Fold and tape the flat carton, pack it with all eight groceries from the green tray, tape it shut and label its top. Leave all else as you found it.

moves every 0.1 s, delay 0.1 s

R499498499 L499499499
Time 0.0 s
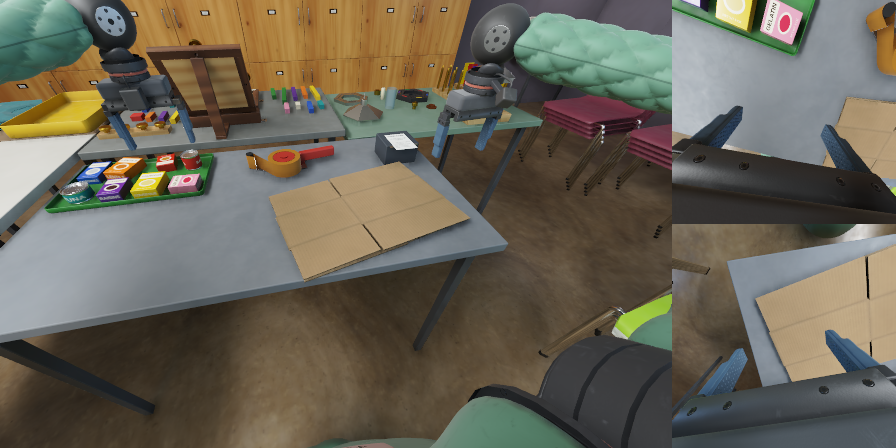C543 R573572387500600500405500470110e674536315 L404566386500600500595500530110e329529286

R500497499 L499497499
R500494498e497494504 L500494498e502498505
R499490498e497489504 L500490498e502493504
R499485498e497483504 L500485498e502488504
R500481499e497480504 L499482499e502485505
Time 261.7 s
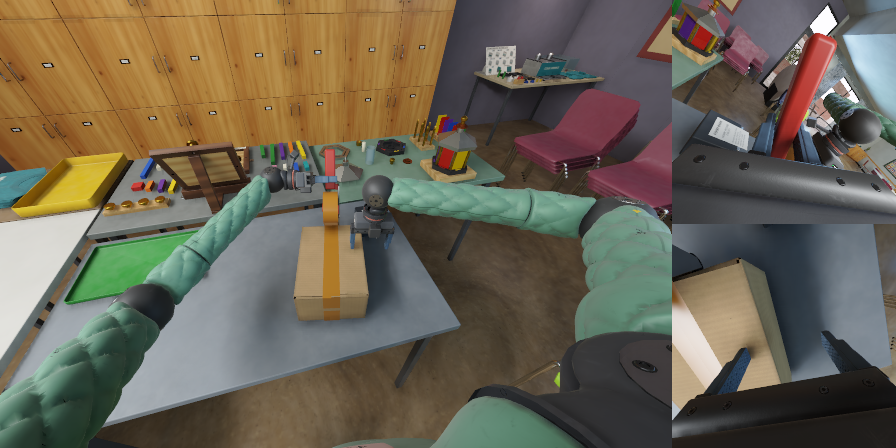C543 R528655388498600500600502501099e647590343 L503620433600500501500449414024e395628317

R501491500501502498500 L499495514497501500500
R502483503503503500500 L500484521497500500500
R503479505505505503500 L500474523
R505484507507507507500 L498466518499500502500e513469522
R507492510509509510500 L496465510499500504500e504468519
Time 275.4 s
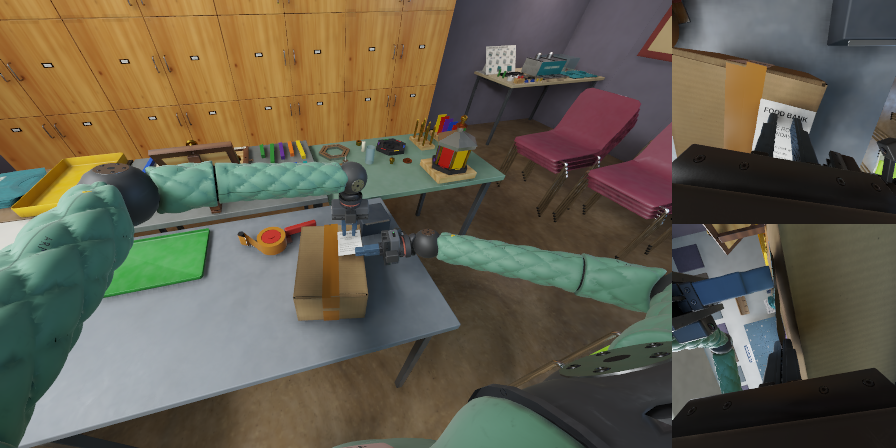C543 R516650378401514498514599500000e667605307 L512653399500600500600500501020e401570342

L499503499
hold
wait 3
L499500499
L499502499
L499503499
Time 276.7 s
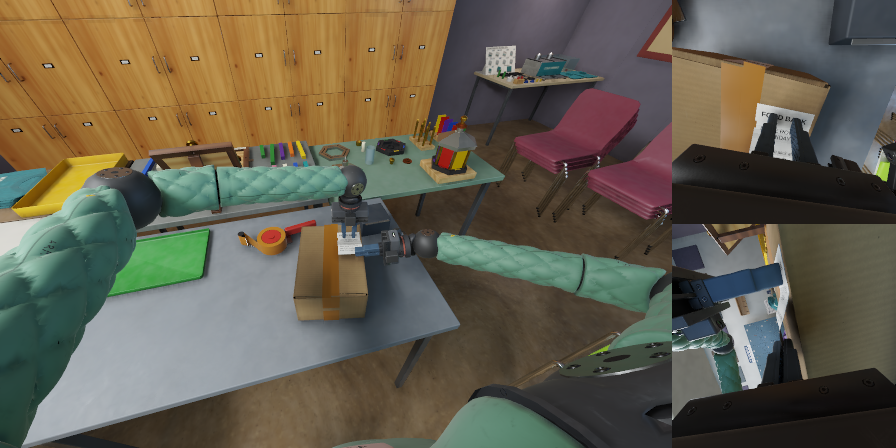C543 R515650379401514499514599500016e667606307 L512655400500600500600500501020e402572342

R501495499
R505495499
R510495499
R518496500
R525495500
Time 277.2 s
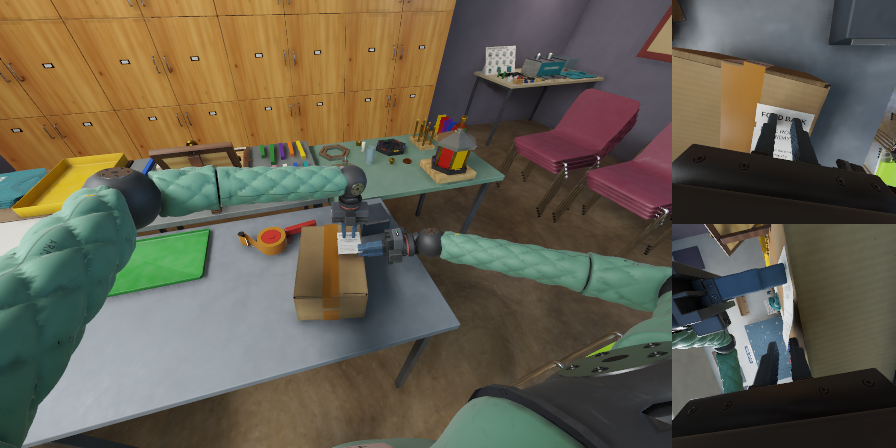C543 R520648379401514499514599500016e670602305 L512655399500600500600500501020e402572342

R531492499
R536486500
R541481500
R544478500
R538480500
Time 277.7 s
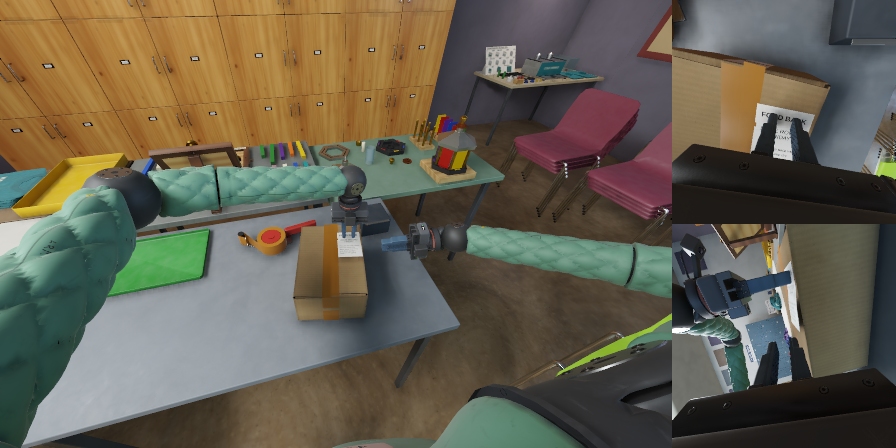C543 R540641379401515499515599500016e678583299 L512655400500600500600500501020e401572342

R526485499
R513491499
hold
hold
R500499498
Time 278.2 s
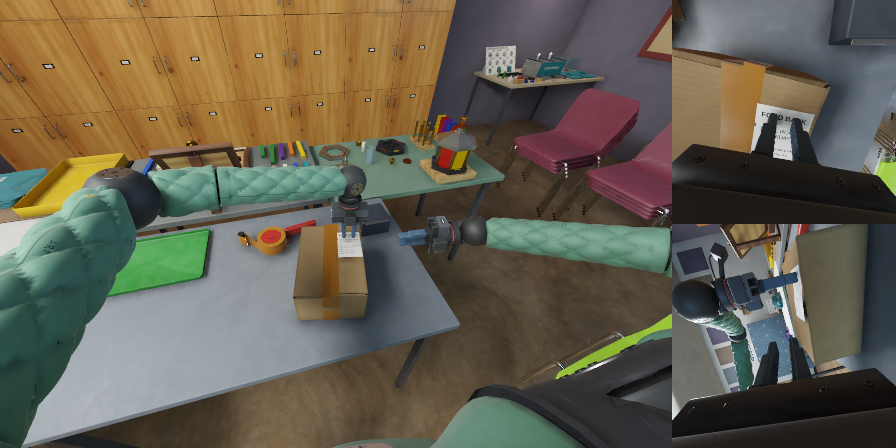C543 R548638379401515499515599500016e681573298 L512655400500600500600500501020e401572342

L499502499
L499497498
L499490497
L500482492
L500483477
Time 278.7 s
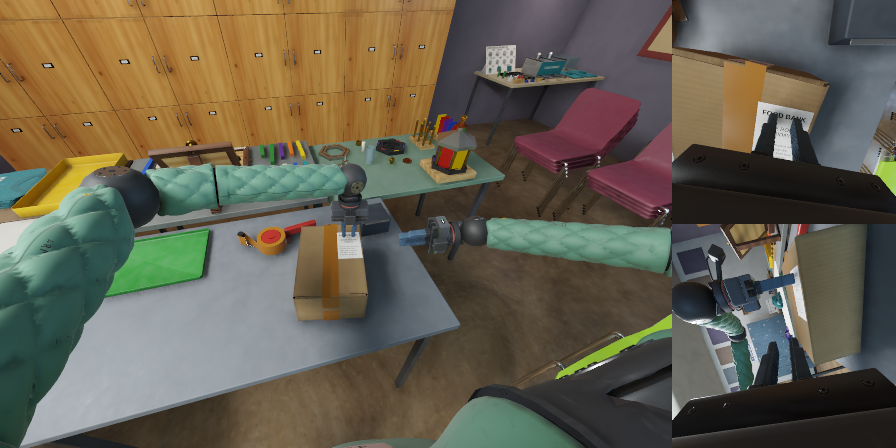C543 R548638379401514499514599500016e681573297 L511651398500600500600500501020e400570342

L500489463e492495498
L500498464
L500504474
L500510486
L500512495
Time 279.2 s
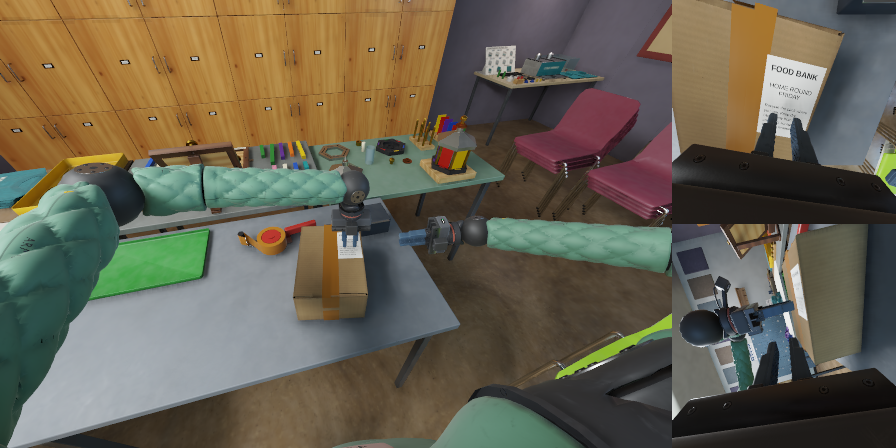C543 R548638379401515499515599500016e681573298 L512651384500600500600500501020e395569341

L500511499
L499508499
L499503498
hold
hold
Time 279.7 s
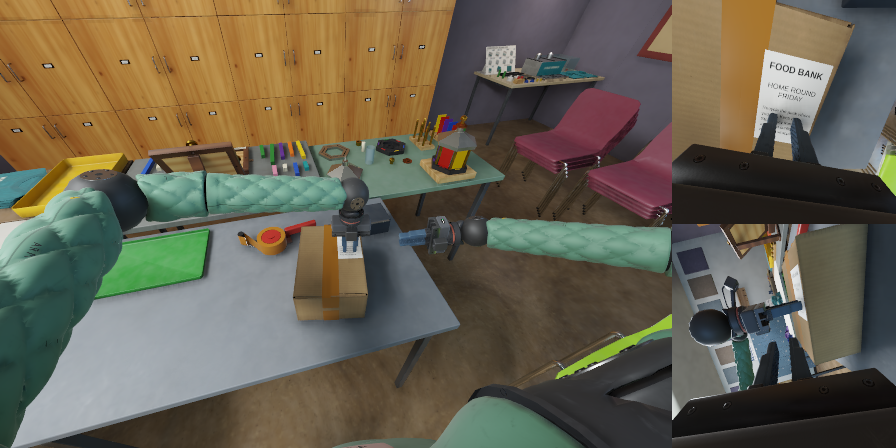C543 R548638379401514499514599500016e681573298 L512654384500600500600500502021e396572340

hold
R503490499500500500540 L499494498500500500540
R507482499501500500540 L499484498500500500540
R509478498501500500540 L497467498500500500540e501485502
R510478498500500500540 L493455498500500500540e496475501
R510478498500500500540 L484454498500500500540
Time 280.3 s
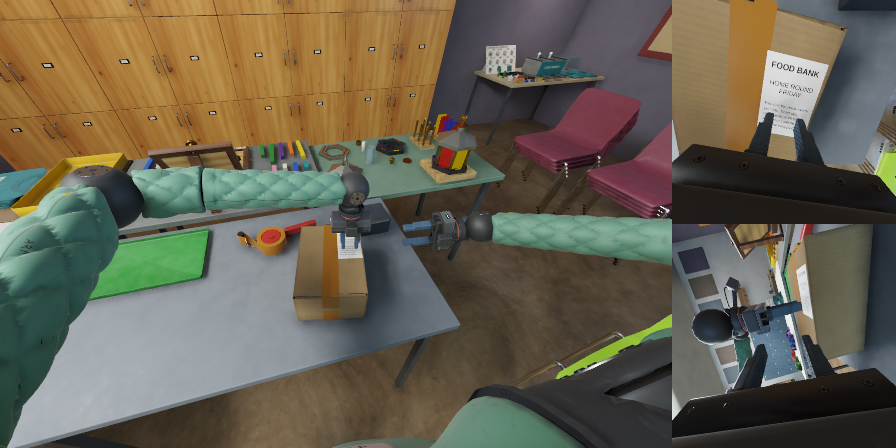C543 R551631379401514499514599500056e682562297 L511646384500600500600500502051e393565340

R509480498500500500540 L474457498500500500540
R505486499500500500532 L463462498500500500530
L455466499
Re500512500 L454470498e468484484
Re500512500 L459471498e473484485
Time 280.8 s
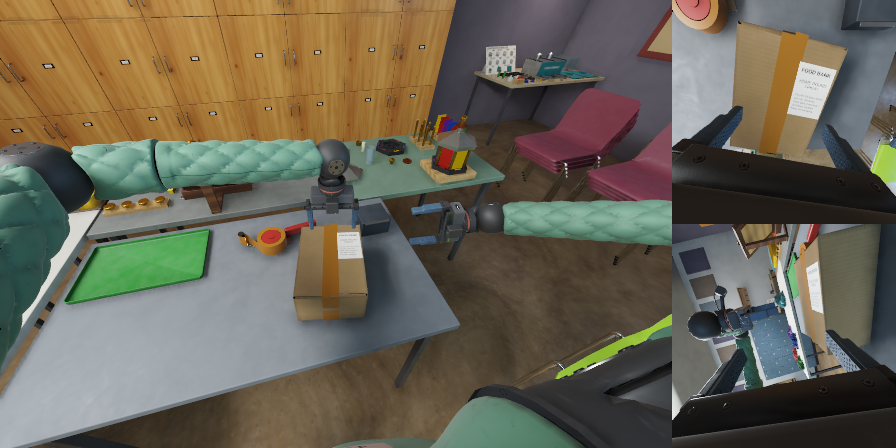C543 R554625379401515499515599500110e682554297 L494626384501600500600499502110e376554333

L469477498e481490489
L479486498e489495493
L490492499e497498498
hold
hold
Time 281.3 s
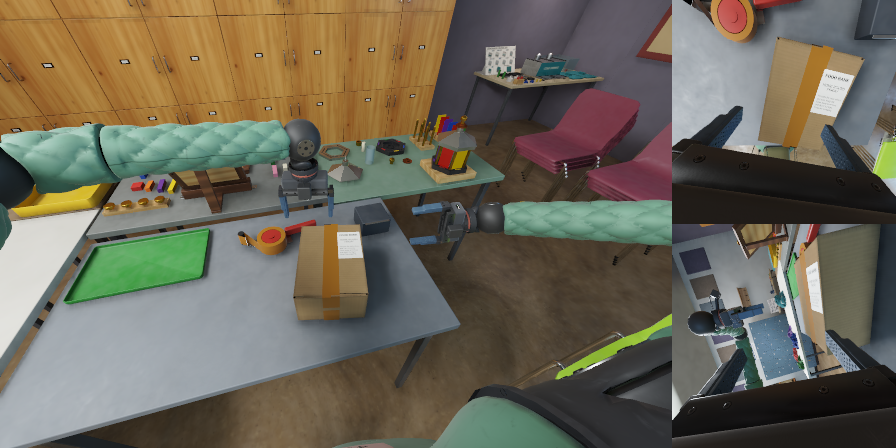C543 R554624379401514499514599500110e683554297 L482616384501600500600499501110e368549328

hold
hold
hold
R500498497
R500498496
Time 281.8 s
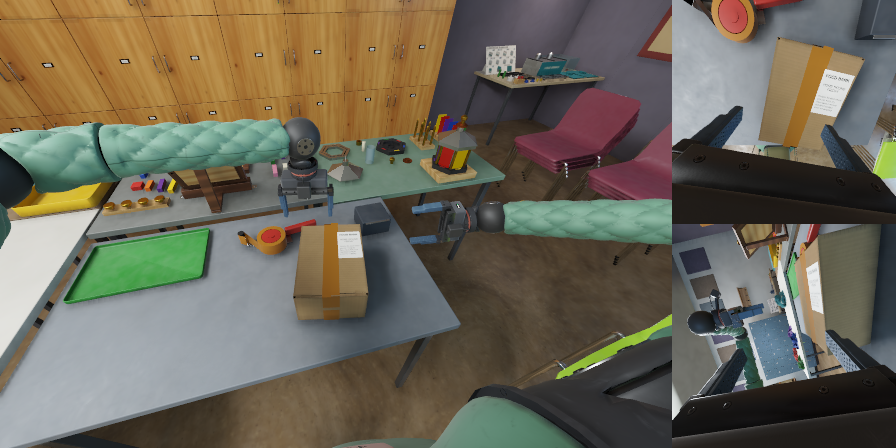C543 R554624379401514499515599500110e682553297 L482616384500600500600500502110e368549328

hold
hold
hold
hold
hold
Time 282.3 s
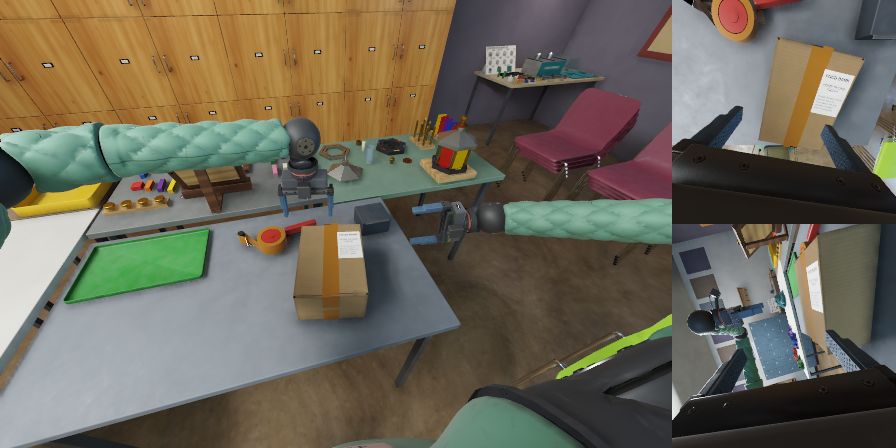C543 R554624379401515499515599500110e682553297 L482616384500600500600500502110e368549328

hold
hold
hold
hold
hold
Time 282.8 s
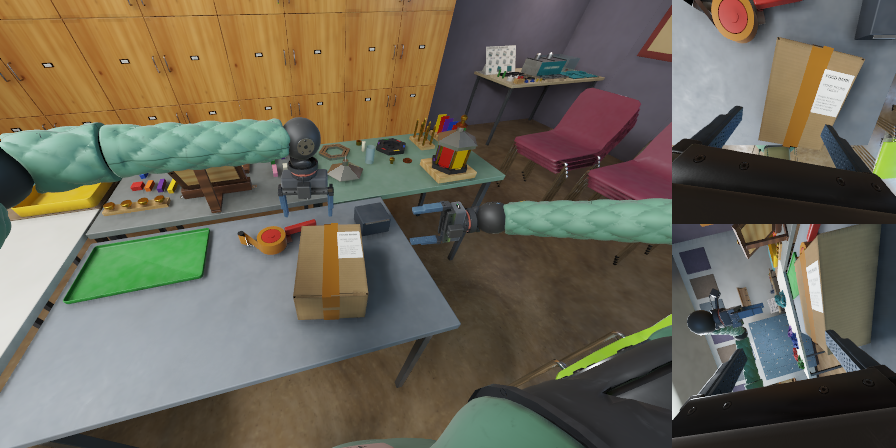C543 R554624379401514499515599500110e682553297 L482616384500600500600500502110e368549328

done
